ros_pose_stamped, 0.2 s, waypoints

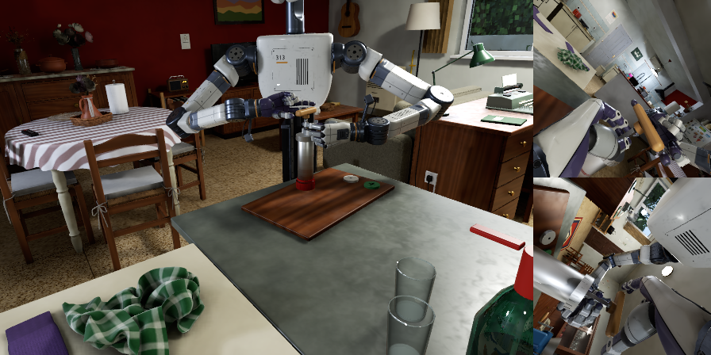R 390 57 279, 49 87 2, -87 49 8, 96, tips 15 -12 123, 24 106 124, 7 106 126, -10 40 66, -21 39 59. L 398 76 230, -45 -89 0, -89 45 0, 3, tips 15 -35 124, 24 -53 125, 6 -54 125, -10 -43 56, -22 -42 51. Base. Camera 1546 171 519, -91 -19 -37, -19 98 -4
right_pose: {position: {x: 0.3900, y: 0.0572, z: 0.2785}, orientation: {x: -0.328, y: 0.617, z: 0.386, w: 0.602}}
right_gripper: {position: 0.0960}
right_thumb: {thumb_x: 0.0151, thumb_y: -0.0118, thumb_z: 0.1232}
right_index: {index_x: 0.0240, index_y: 0.1060, index_z: 0.1242}
right_middle: {middle_x: 0.0065, middle_y: 0.1064, middle_z: 0.1255}
right_ring: {ring_x: -0.0097, ring_y: 0.0402, ring_z: 0.0658}
right_little: {little_x: -0.0211, little_y: 0.0394, little_z: 0.0592}
left_pose: {position: {x: 0.3982, y: 0.0762, z: 0.2298}, orientation: {x: 0.373, y: -0.601, z: 0.371, w: 0.602}}
left_gripper: {position: 0.0034}
left_thumb: {thumb_x: 0.0145, thumb_y: -0.0353, thumb_z: 0.1242}
left_index: {index_x: 0.0238, index_y: -0.0531, index_z: 0.1254}
left_middle: {middle_x: 0.0061, middle_y: -0.0542, middle_z: 0.1253}
left_ring: {ring_x: -0.0099, ring_y: -0.0428, ring_z: 0.0556}
left_little: {little_x: -0.0219, little_y: -0.0419, little_z: 0.0507}
base: {forward: 0.0000, left: 0.0000, turn_left: 0.000}

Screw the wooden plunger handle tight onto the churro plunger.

right_pose: {position: {x: 0.3766, y: 0.0417, z: 0.2865}, orientation: {x: -0.344, y: 0.633, z: 0.380, w: 0.581}}
right_thumb: {thumb_x: 0.0149, thumb_y: -0.0115, thumb_z: 0.1238}
right_index: {index_x: 0.0240, index_y: 0.1059, index_z: 0.1245}
right_middle: {middle_x: 0.0067, middle_y: 0.1068, middle_z: 0.1257}
right_ring: {ring_x: -0.0098, ring_y: 0.0403, ring_z: 0.0654}
right_little: {little_x: -0.0212, little_y: 0.0386, little_z: 0.0600}
left_pose: {position: {x: 0.3977, y: 0.0758, z: 0.2303}, orientation: {x: 0.372, y: -0.602, z: 0.372, w: 0.601}}
left_gripper: {position: 0.0000}
left_thumb: {thumb_x: 0.0157, thumb_y: -0.0584, thumb_z: 0.1151}
left_index: {index_x: 0.0200, index_y: -0.0390, index_z: 0.1193}
left_middle: {middle_x: 0.0057, middle_y: -0.0467, middle_z: 0.1217}
left_ring: {ring_x: -0.0101, ring_y: -0.0426, ring_z: 0.0557}
left_little: {little_x: -0.0214, little_y: -0.0415, little_z: 0.0511}
base: {forward: 0.0000, left: 0.0001, turn_left: 0.000}
